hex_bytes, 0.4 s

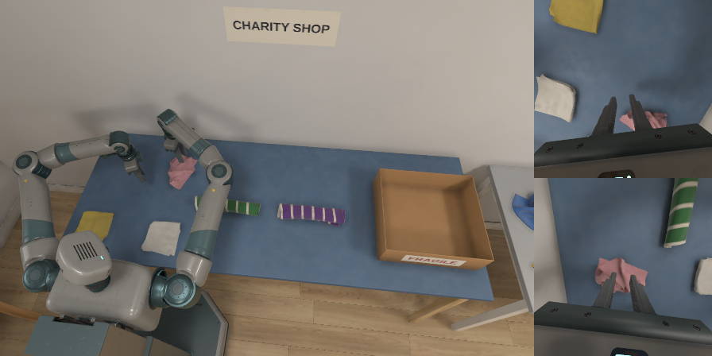R -425 1277 923, 0 100 -1, -23 -1 -97, 32. L -600 1279 814, 0 100 0, -34 0 94, 30. Base. Camera 2245, -1 85 53, 100 2 0

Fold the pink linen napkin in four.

8226AB8978087FF883C0A68B79E8A37EB7BF530C47800800800
